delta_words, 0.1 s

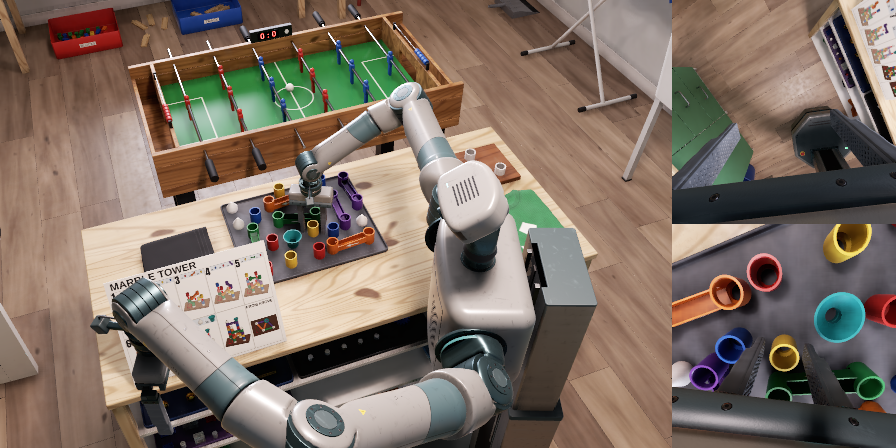R -100 1577 1513, 0 100 0, -99 0 14, 54. L -316 1109 653, 0 100 0, 3 0 100, 128. Base. Camera 1610, -1 72 70, 100 2 0

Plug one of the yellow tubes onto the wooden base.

R down 2 tipaway 0 close 36 L right 0 tipaway 0 B500500500
